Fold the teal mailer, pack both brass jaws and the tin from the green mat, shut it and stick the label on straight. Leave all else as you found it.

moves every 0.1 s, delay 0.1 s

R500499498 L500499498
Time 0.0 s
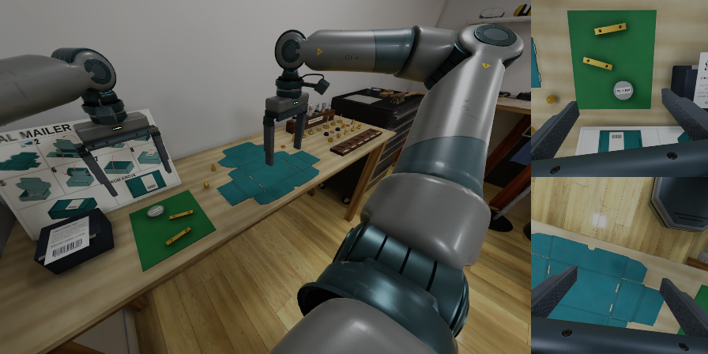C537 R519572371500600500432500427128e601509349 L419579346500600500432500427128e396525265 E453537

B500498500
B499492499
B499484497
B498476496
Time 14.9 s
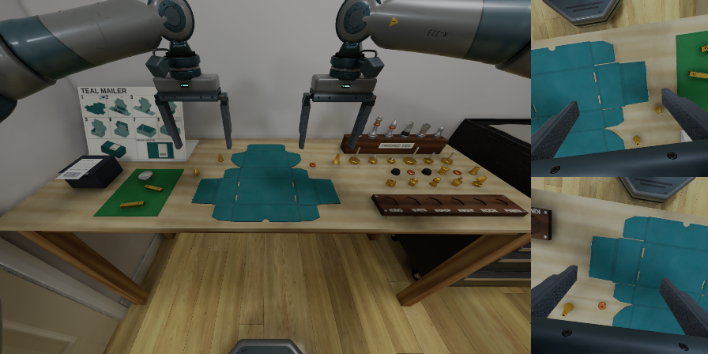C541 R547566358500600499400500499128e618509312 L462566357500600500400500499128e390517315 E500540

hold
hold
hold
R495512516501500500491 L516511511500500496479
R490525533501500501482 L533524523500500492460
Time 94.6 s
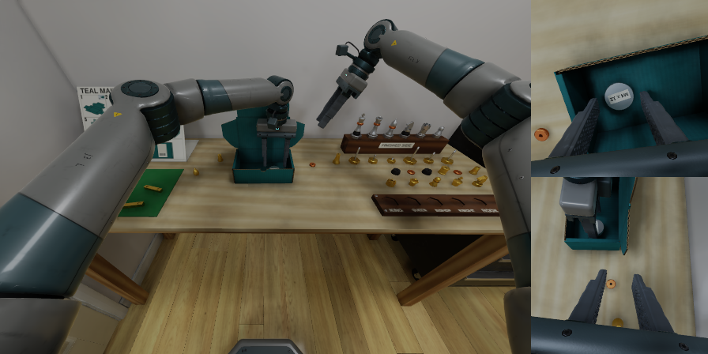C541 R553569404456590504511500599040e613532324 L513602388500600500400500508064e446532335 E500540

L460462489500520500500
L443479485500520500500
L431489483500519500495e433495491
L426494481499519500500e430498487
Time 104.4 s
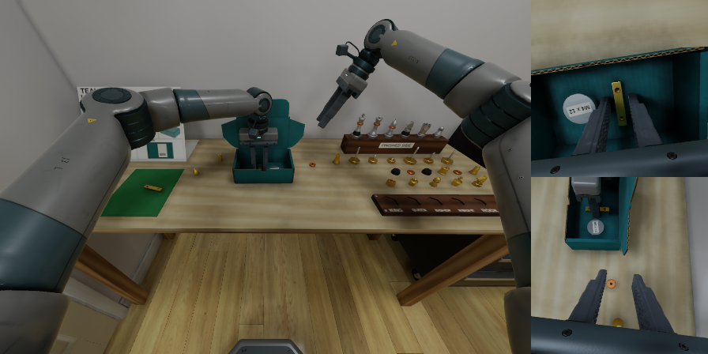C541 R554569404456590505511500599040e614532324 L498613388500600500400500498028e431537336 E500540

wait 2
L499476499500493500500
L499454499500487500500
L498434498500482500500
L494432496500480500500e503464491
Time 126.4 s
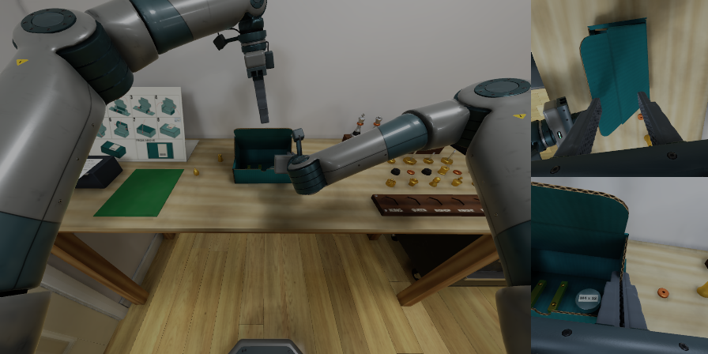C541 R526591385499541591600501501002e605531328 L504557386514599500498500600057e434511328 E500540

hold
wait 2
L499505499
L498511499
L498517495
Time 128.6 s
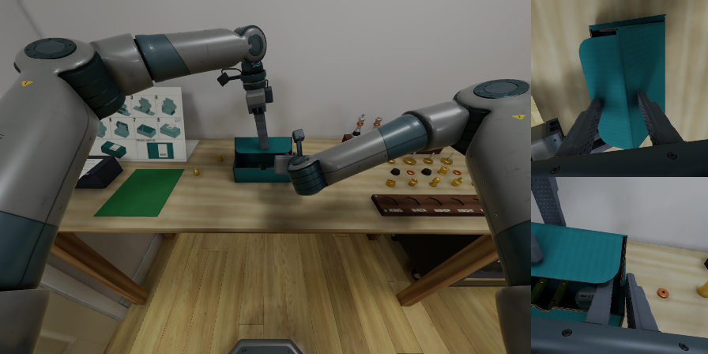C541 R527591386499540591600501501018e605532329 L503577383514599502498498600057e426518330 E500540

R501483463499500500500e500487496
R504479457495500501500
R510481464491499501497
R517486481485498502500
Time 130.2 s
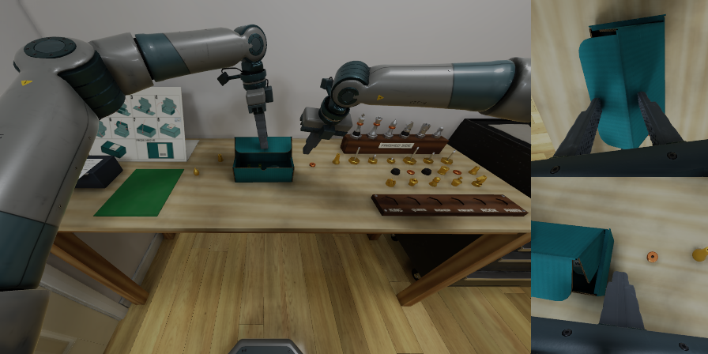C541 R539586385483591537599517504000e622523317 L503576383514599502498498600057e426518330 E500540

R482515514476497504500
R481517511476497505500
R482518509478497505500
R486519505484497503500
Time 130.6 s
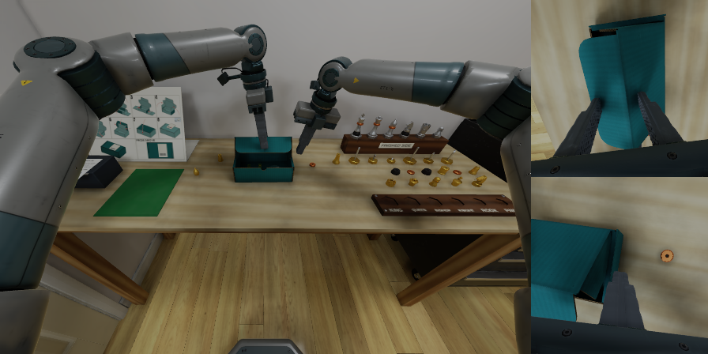C541 R534590389479597514598521503000e613526323 L503577383514599502498498600057e426518330 E500540

R492519502
R497519499
R499518498
R500513499
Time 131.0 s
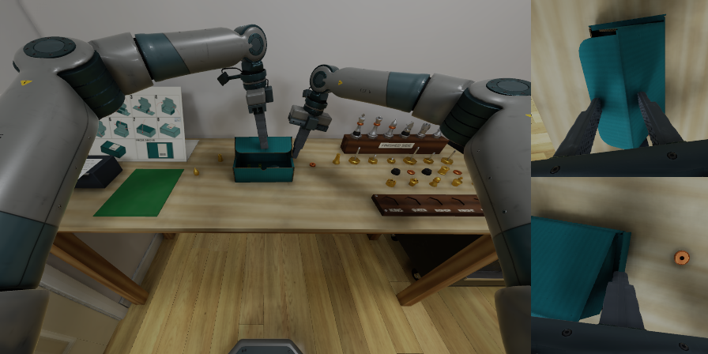C541 R531597390476597499597524502000e605532328 L504577382514599502498498600057e426518330 E500540

R500512499
hold
hold
L500508505503500500500
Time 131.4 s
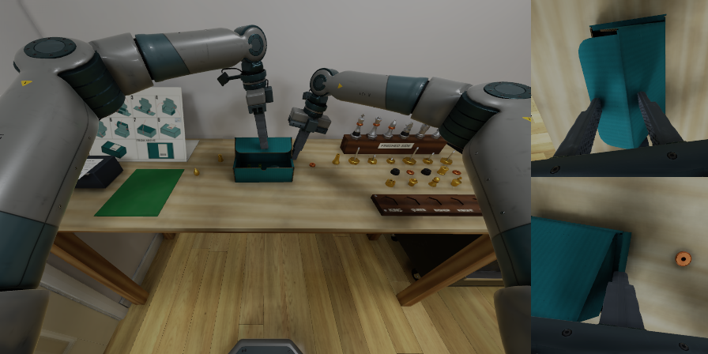C541 R531598391475597500597525502000e606533329 L504576383514599503498498600057e426518330 E500540

L500514510504500500500
L500518512
L500519511503500500500
L500520507507500500500
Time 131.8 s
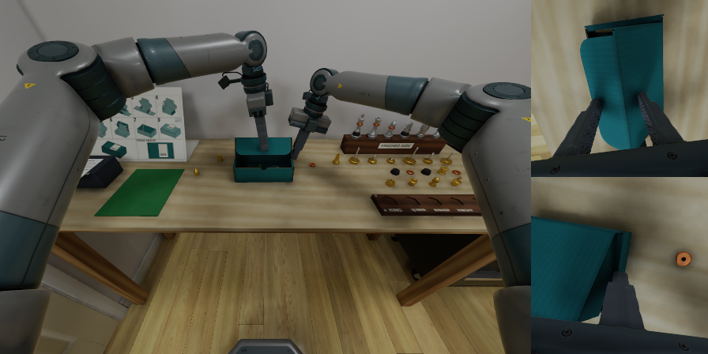C541 R531598391475597500597525502000e606533329 L504579385514599505498495600057e426520331 E500540

L499522502512500500500
L499522498518500500500
L499521495522500500500e475494492
L500518494524501500500e478491491
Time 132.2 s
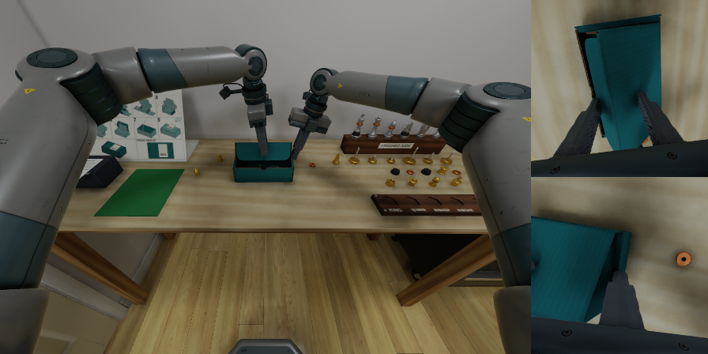C541 R531598391475597500597525502000e606533329 L503585386514598515497485599057e422521331 E500540

L500516494522501500497
L500511495515501500508
hold
hold
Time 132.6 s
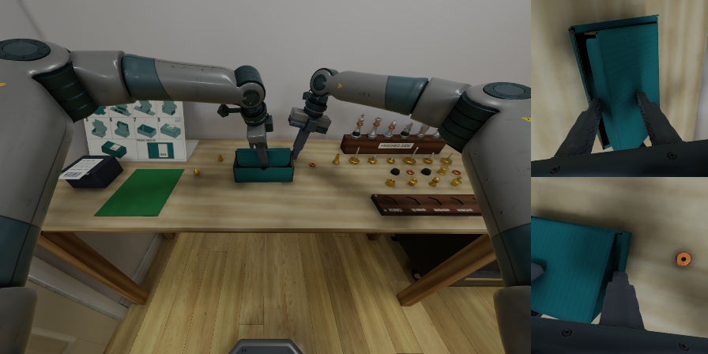C541 R531597391475597500597525502000e606533329 L504591384514591539498461592056e415518328 E500540

L500501500500500500490
L500501500500500500509
hold
hold
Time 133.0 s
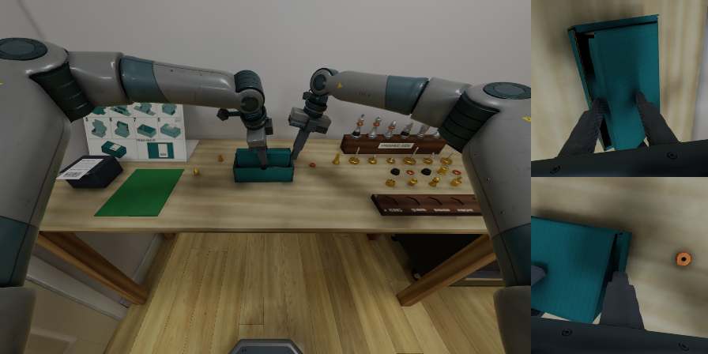C541 R531597391475597500597525502000e606533329 L504591383514591540498460592056e415518328 E500540

hold
hold
L500501499493500500500
L500503496486500500500
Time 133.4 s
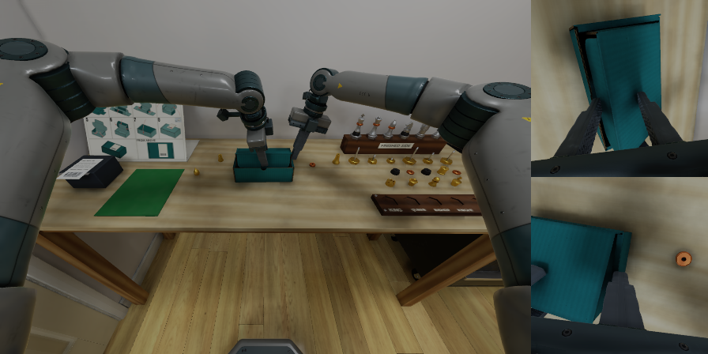C541 R531597391475597500597525502000e606533329 L504591383514591540498460592056e415518328 E500540

L500504494480500500500
L500507492476500500500
L500508492475500500500
L501507492474500499500
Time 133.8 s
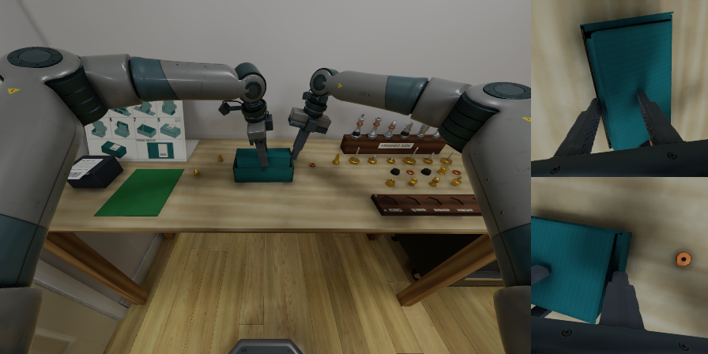C541 R531598391475597500597525502000e606533329 L503592382513598518498483598056e419522330 E500540

L501507493475500499500e525520512
L501507494477500499500e526519511
L501508496480500499500
L501507497484500499500
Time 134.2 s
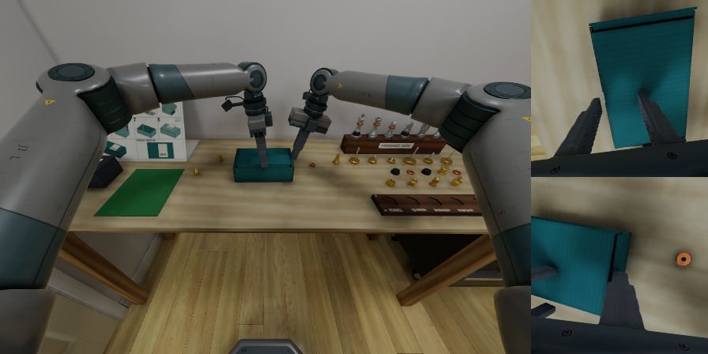C541 R531597391475597500597525502000e606533329 L503594380514599493497508600056e426528334 E500540

L501506498489500499500
hold
hold
L501502497498501500500
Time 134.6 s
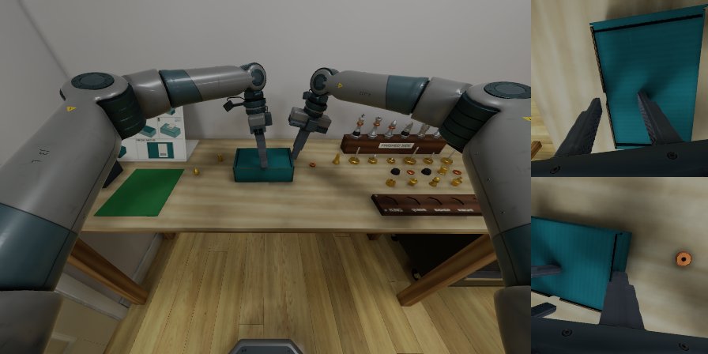C541 R531597391475597500597525502000e606533329 L504595380514598485497516599056e429530335 E500540

hold
hold
hold
R500495499 L501491498
R500481499 L498482496499500499500
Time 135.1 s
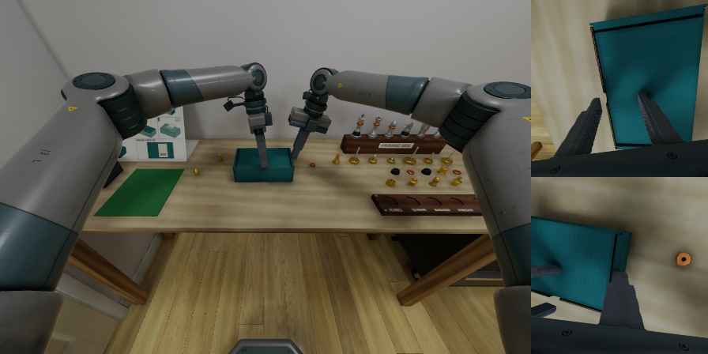C541 R531597391475597500597525502000e606533329 L504595380514598485498516599056e430530335 E500540

R500475499 L483476485503500500500
R500474498 L464476474508500501497e448476482
R499479497501501499500 L445482469513500501500e428477475
R499484497 L434490472514499501496e422483470
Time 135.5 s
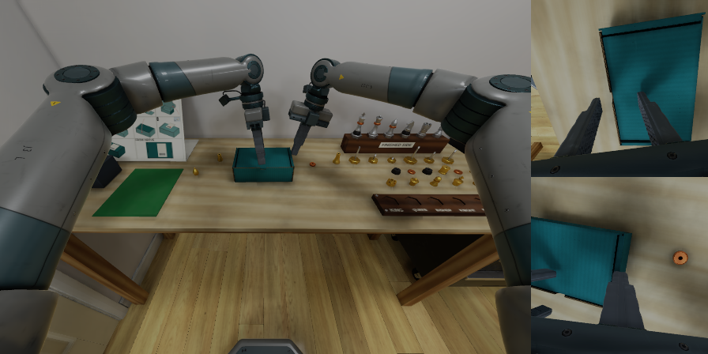C541 R531592390476597499597524502000e604529327 L499590376513598487498513599056e423526331 E500540

R499487499501500499500 L428498478514499501500e421492466
R500488500501500499500 L426501482514499502500e425497463
R500488500501500499500 L426502483514500502500e428501460
R501488500501500498500 L427501482514500502497e430504456
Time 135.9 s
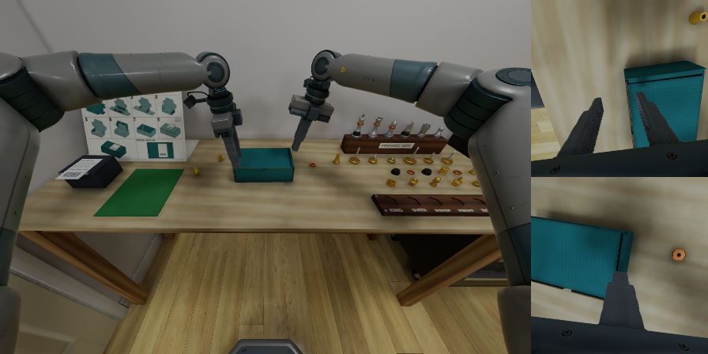C541 R531587390477597500597523502000e604526327 L476588368512599506496495600052e392521317 E500540

R501488500 L427501482514500502500e433508453
R501489501501500499500 L426501483515499502500e435512449
R502490502501501499500 L426502483515499502500e438516445
R502490503 L427502483515499503497e441520442
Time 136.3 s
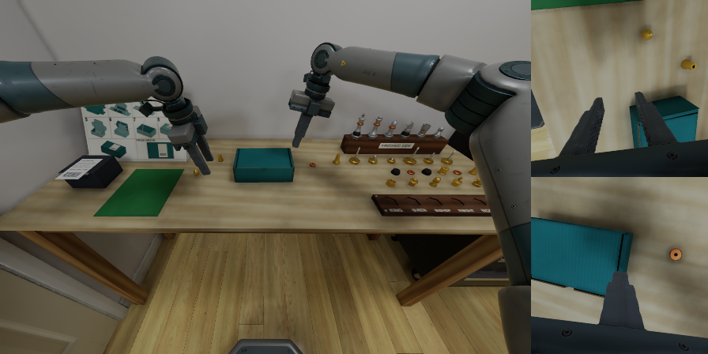C541 R531584391478598501598522502000e604525327 L455589364510597520497480598049e376523306 E500540

R503491504501500499500 L427502483514500503500e444523438
R503492505501500499500 L428501483514500502500
R504493506501500499500 L427501483515500502500
R504493507501500499500 L427502483515499502500
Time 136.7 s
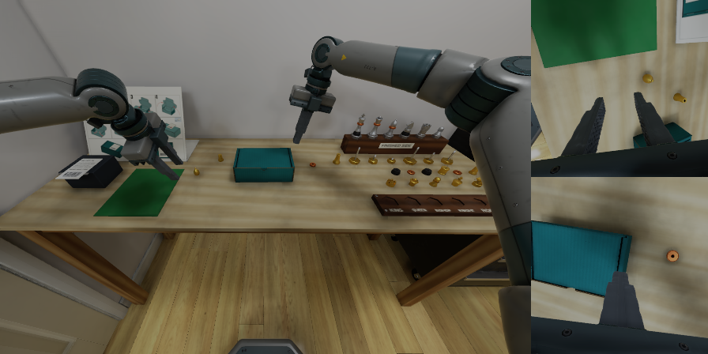C541 R532581393479598502598521502000e602523327 L429589358508592538497463593046e353533280 E500540

R504493508501500499500 L427501483515499503500
R505494509501500499500 L428501483515499503496
R506495509501500499500 L428501483515499503500
R506495509501501499500 L427501483515499502500
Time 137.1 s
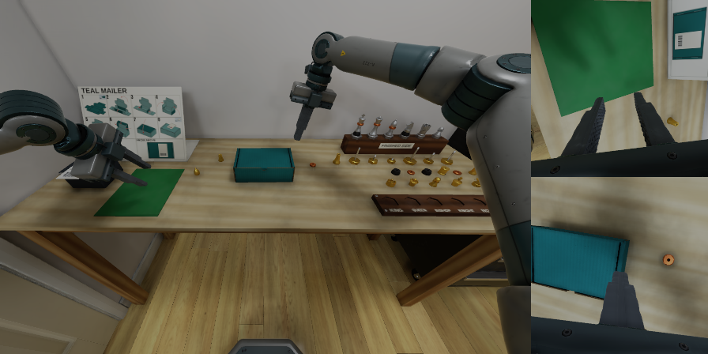C541 R533579395480598503598520502000e601523328 L409590354506586551497449586042e344542261 E500540

R505495509 L427501483515499502500
R505494509501500499500 L427501483515499502497
R505494509501500499500 L427501483515499502500e501541426
R506495509501500499500 L427501483515499502500e505541428
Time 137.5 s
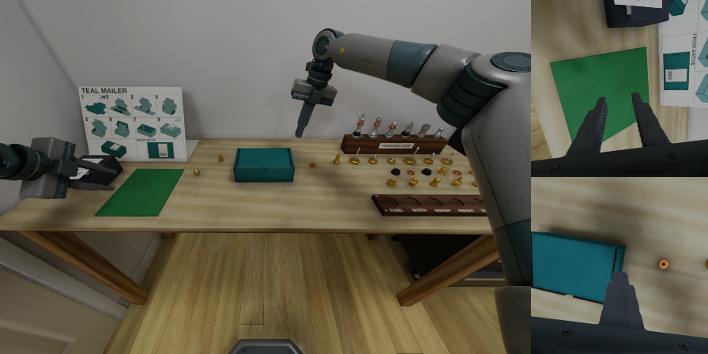C541 R534577399481598504598519502000e598522329 L382591348504575566498434575039e339559228 E500540

R505496506501500499500 L427501484515499502500e509538434
R503498503 L428503486515499503497e512534443
L430507495515499503500e511526456
L435512503515499503500e509519471
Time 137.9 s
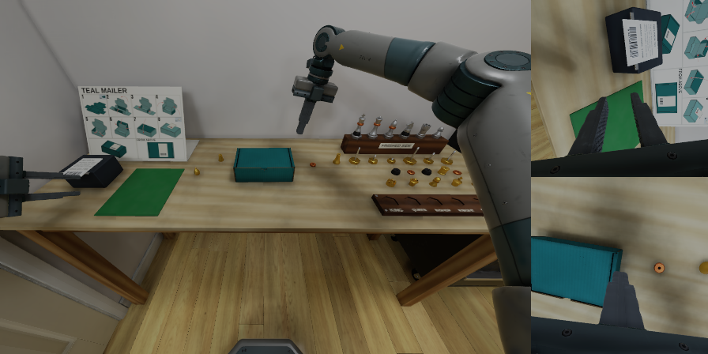C541 R536576401482598504598518502000e597522329 L362591344502565576498424565036e341568213 E500540

L453512506511499502500e506513484
Le503507493
hold
hold
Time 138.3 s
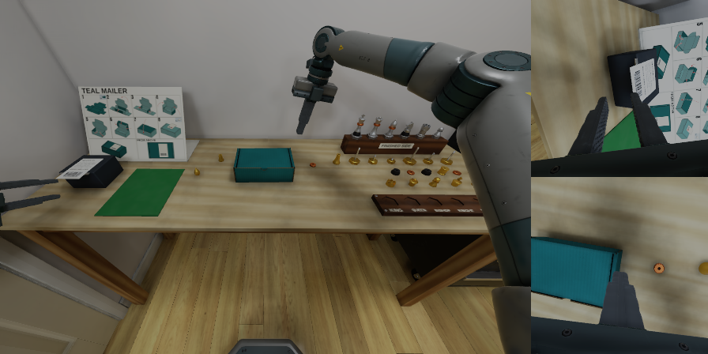C541 R536577401482598505598518502000e597522329 L345596345501555584500416555036e344574204 E500540

L500498499
hold
hold
L502498508
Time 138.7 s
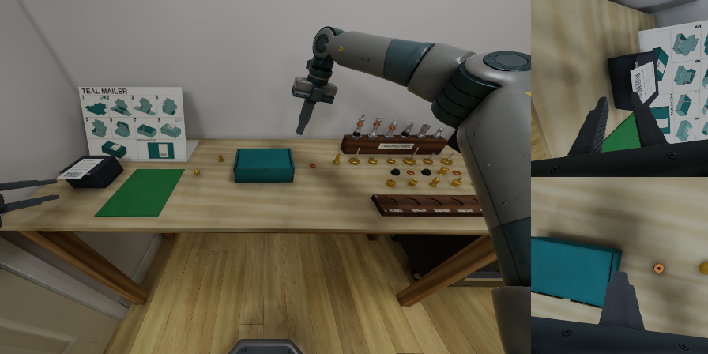C541 R536577401482598505598518502000e597522329 L344596345500554584500416554036e344574205 E500540

L503498517
L503499529
L502501536
L502501541
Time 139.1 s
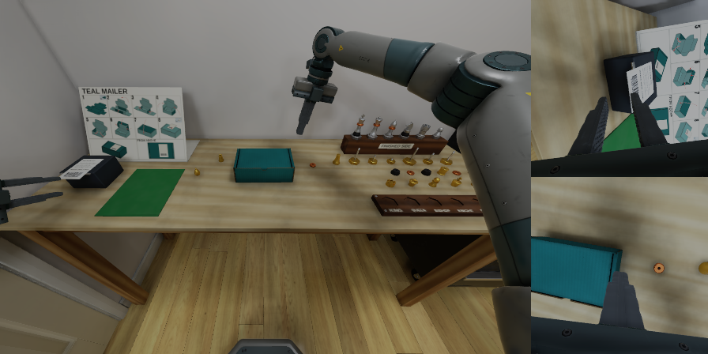C541 R536577401482598505598518502000e597522330 L345596351500554584500416554036e341570212 E500540

L501501540500499500484
L501496528e495488530
L501493512500499500476
L501490500
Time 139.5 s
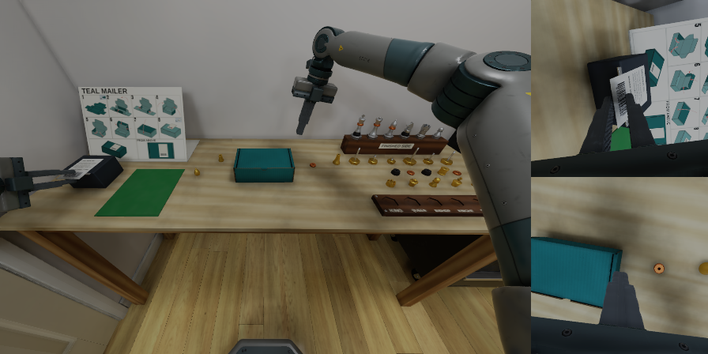C541 R536577401482598505598518502000e597522329 L345596362500555584499416555009e339566221 E500540

L500496495499500500500
L500496494
hold
hold
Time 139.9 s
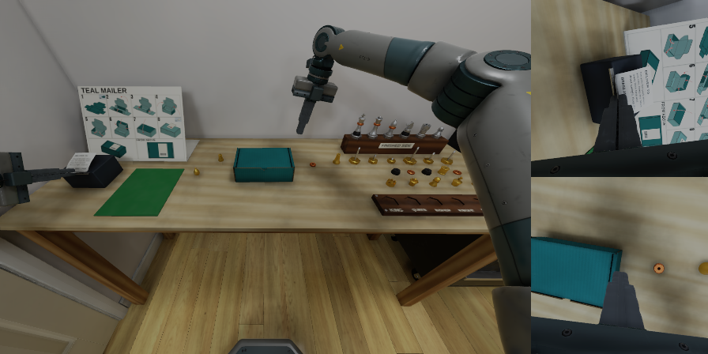C541 R535576401482598504598518502000e597522329 L344593362500554584500416554000e339566221 E500540

L502497498
hold
L502497499
hold
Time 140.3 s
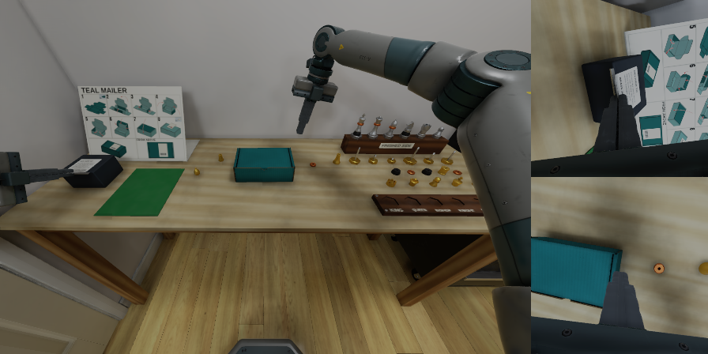C541 R536576401482598504598518502000e597522329 L344593362500555584500416555000e340566220 E500540

hold
L502489499
L502478499
L502463500
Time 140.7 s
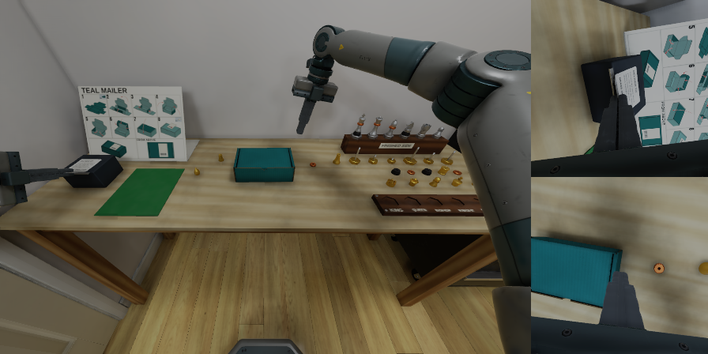C541 R536576401482598505598518502000e597522329 L345592362500554584500416554000e340566220 E500540

L504455500
L517457503
L534465506
L553478508
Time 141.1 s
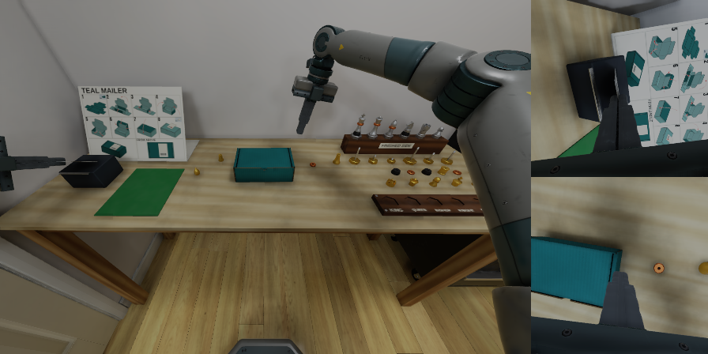C541 R536576401482598505598518502000e597522329 L346580362500554584500416554000e339564223 E500540

L565488510
L572495511
L576498511
L577498511
